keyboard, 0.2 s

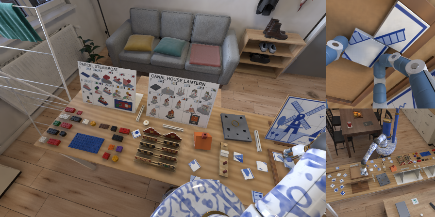R 704 756 212, 13 99 7, 20 -10 98, 33, tips 0 -58 148, 5 4 145, -9 3 147. Base. Head 45 54. Camera 788, 0 81 59, 100 0 0

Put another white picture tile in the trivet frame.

> x13 thumb 0 -8 -1 index 0 -1 -1 middle 2 0 -1
